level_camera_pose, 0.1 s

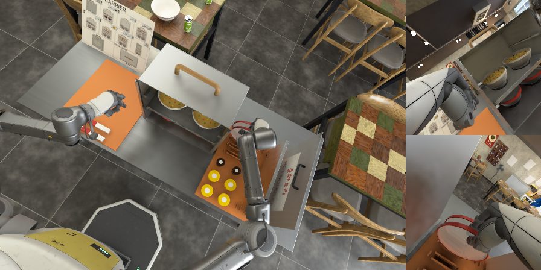R 389 887 347, 1 100 0, 44 0 90, 0, tips 17 42 134, 25 57 135, 8 56 135, -11 47 60. L -201 826 409, 33 87 37, -58 50 -64, 0, tips 22 -47 87, 19 -50 134, 7 -47 80, -11 -44 72. Base. Camera 1077, 16 93 33, 99 -17 0
R597722337501600500544500590000t500500500i500500500m500500500r500500500 L450707352533587537442550436000t500500500i500500500m500500500r500500500 B500500500

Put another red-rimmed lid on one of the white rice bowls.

R593718331505600497538501592000t501519492i498491496m498490495r500499500 Lt500499500i500498501
